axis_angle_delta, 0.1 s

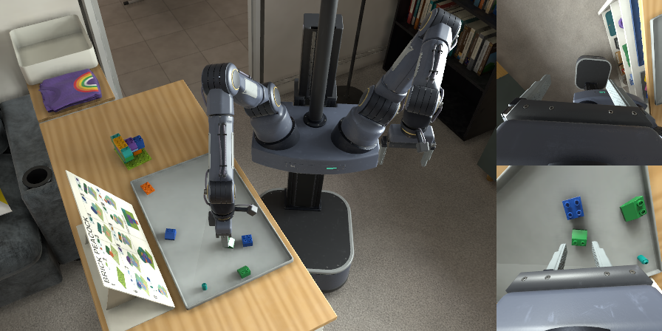R 506 -287 52, 0 0 -100, 100 9 0, 48. L 387 219 309, 0 0 -100, 0 -100 0, 110. Base. Camera 1352 -136 1348, -66 -6 -75, -7 100 -1

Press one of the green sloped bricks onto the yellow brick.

right position: 0.0 0.6 -0.4; rotation: 0.00 0.01 -1.00 5.3
left position: 0.0 0.0 0.0
base: 0.0 0.0 0.0
